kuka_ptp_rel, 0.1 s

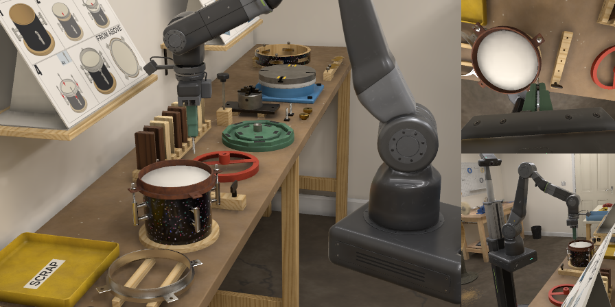R joints -27 29 87 0 64 -9, 504 155 1062, -1 0 -100, 59 -80 0, 4. Torso joints 509. Base. Camera -594 1350 1618, 60 -72 -36, -78 -63 -3

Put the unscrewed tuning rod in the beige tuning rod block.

PTP_REL {A1 2.42, A2 1.38, A3 -2.02, A4 0.07, A5 1.11, A6 -0.79}
GRIP(0.3)
